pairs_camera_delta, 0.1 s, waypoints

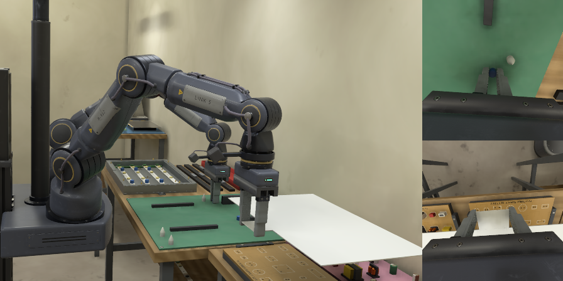R 82 170 994, -6 99 16, -35 -17 92, 59. L 12 196 1657, -6 99 16, -34 -17 93, 14. Base. Camera 465, 6 -99 -15

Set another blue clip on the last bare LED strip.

R: position x=+0 y=-1 z=+0 rotation rx=-0.1 ry=+0.1 rz=-0.1 grip=-10 | L: position x=+1 y=-13 z=-2 rotation rx=+0.1 ry=+0.1 rz=+0.0 grip=-14 | base forward=+0 left=-1 turn_left=+0.0
